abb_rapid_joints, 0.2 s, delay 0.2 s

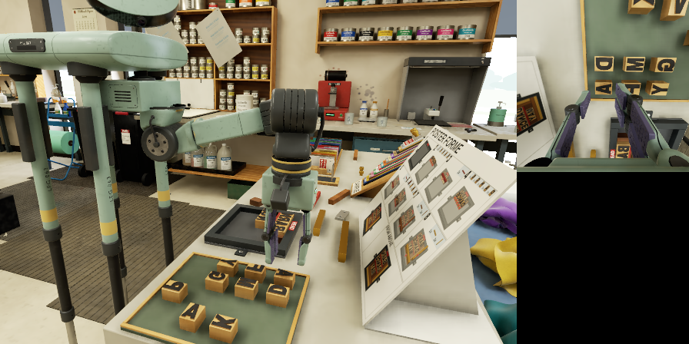R joints -8 104 85 84 76 97 12, 684 -329 68, 0 0 -100, -100 -1 0, 41. Torso joints 618. Base. Camera 787 -818 365, -29 91 -29, 95 31 2
MoveAbsJ [-7.7,104.5,84.8,83.9,75.9,96.7,11.6], vmax, fine, tool0;
g_MoveTo 41.5;
Set_torso [618.4];
Set_base [0.0,0.0,0.0];

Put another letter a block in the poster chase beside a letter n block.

MoveAbsJ [-7.9,104.2,84.9,84.4,76.3,96.2,11.5], vmax, fine, tool0;
